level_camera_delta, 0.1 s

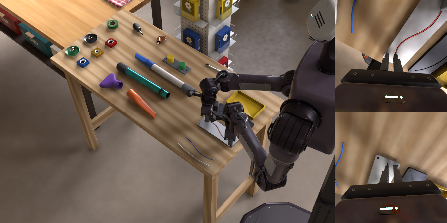R 97 1616 1292, -1 100 0, 25 0 97, 12. L 193 1616 1160, 0 100 0, 25 0 97, 12. Base. Camera 2487, -4 77 64, 100 5 0

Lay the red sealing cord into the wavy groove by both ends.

R500495501500500500500 L500495501500500500500 B500500500
